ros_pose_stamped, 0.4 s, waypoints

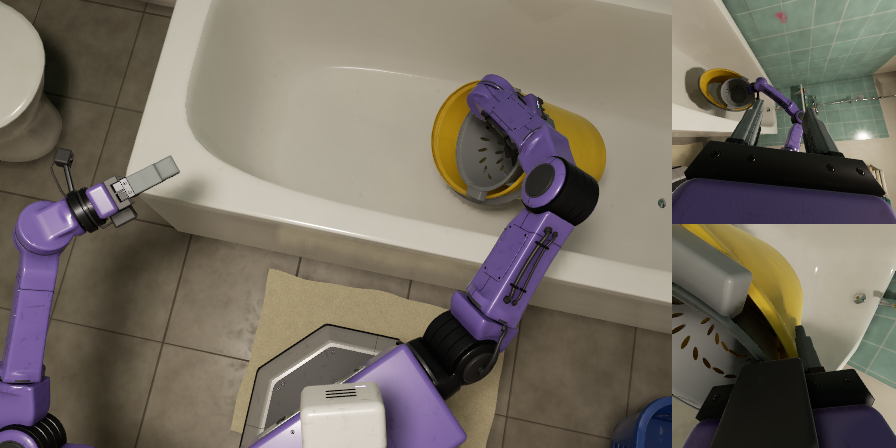R 331 -719 405, -41 -57 -71, -25 -68 69, 33. L 554 -8 759, -5 -100 -6, -35 -4 94, 55. Camera 168 -53 1715, 17 -13 -98, -55 -84 1
right_pose: {position: {x: 0.3315, y: -0.7192, z: 0.4048}, orientation: {x: 0.903, y: -0.195, z: -0.153, w: 0.351}}
right_gripper: {position: 0.0329}
left_pose: {position: {x: 0.5544, y: -0.0081, z: 0.7595}, orientation: {x: 0.714, y: -0.145, z: 0.104, w: 0.677}}
left_gripper: {position: 0.0547}

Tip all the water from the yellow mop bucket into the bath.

right_pose: {position: {x: 0.3325, y: -0.7179, z: 0.4102}, orientation: {x: 0.898, y: -0.197, z: -0.151, w: 0.363}}
right_gripper: {position: 0.0000}
left_pose: {position: {x: 0.5536, y: -0.0062, z: 0.7601}, orientation: {x: 0.713, y: -0.145, z: 0.105, w: 0.678}}
